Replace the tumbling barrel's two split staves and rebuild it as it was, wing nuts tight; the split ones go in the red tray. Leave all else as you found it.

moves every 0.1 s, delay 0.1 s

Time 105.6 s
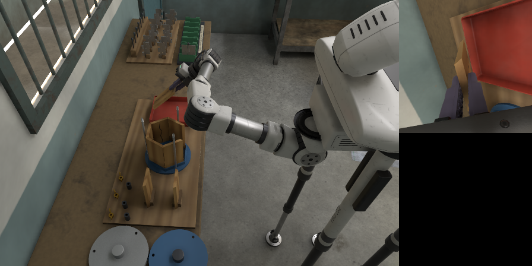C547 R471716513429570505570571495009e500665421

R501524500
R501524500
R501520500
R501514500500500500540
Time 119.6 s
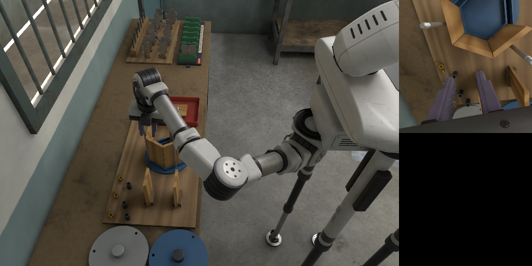C547 R455700424492600501599508493030e517664357

R498525441499500494500
R500527446499500495500e521504475
R501524460e518499481
R502519475e512502487
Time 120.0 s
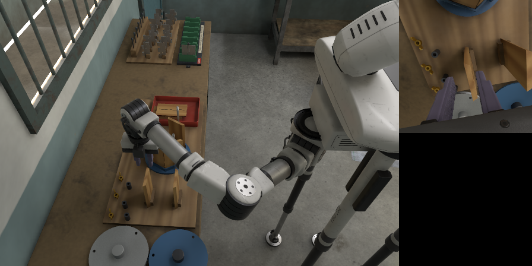C547 R454711402500600500600500494030e525667347

R501512489
hold
hold
hold
R500509500
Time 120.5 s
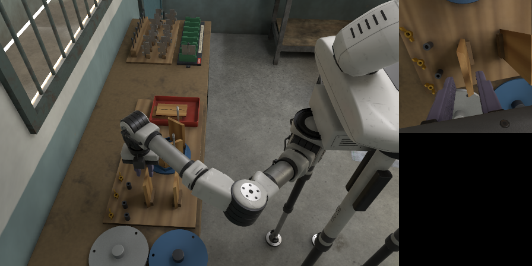C547 R455714399500600500600500493030e526668345

R500518500
R501521500
R501518500
R501511500
